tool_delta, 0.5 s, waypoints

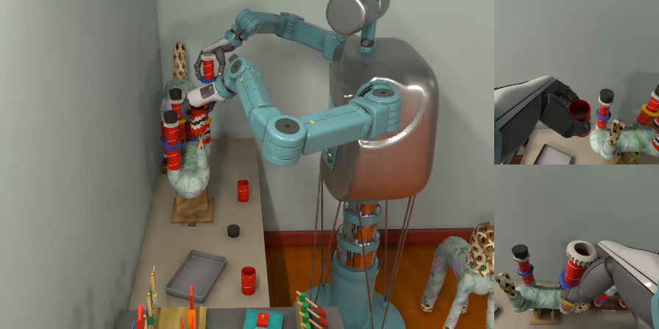R -128 641 1689, -16 88 -44, -94 0 33, 47, tips 15 14 125, 21 76 126, 4 77 126. L -145 651 1432, -19 82 54, 95 0 32, 37, tips 15 -20 124, 21 -71 125, 4 -72 125. Base. Camera 1133, 0 50 87, 100 0 0

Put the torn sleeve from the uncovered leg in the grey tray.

R500500500500500500485t501511499i500492499m500495499 L318456534511499484485t501490498i500507498m500504499 B500500500
